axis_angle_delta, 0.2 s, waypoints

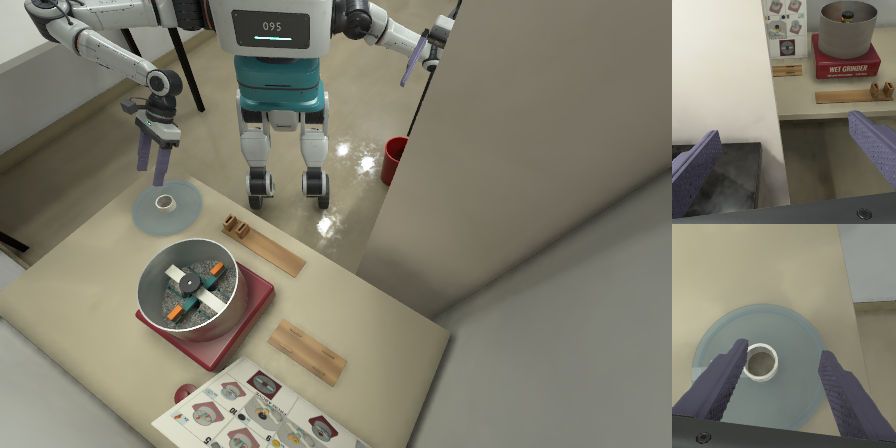R 450 -353 883, 45 -37 -81, -71 -70 -8, 72. L 393 392 1137, 72 -46 -52, -50 -86 6, 128. Base. Camera 1035 78 1627, -48 10 -87, 6 99 8

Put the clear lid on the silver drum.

right position: 1.0 1.0 -1.9; rotation: -0.56 -0.27 0.79 8.9
left position: 0.0 0.0 0.0
base: 0.0 0.0 0.0
